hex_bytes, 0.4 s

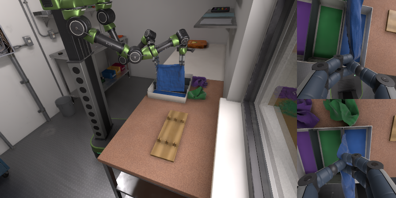R 234 484 1162, 0 100 0, -31 0 -95, 0, tips 0 -10 142, 12 -1 145, -12 -2 144. L 38 496 1239, 28 94 -17, -31 -8 -95, 0, tips 0 9 141, 12 3 145, -12 7 141. Base. Camera 768, -4 57 82, 100 6 0

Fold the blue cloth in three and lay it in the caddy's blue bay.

80D89794C800800800FFF80080080080080080080080080079F87893D8466C77FEFFF800800800800800800800800800800800800
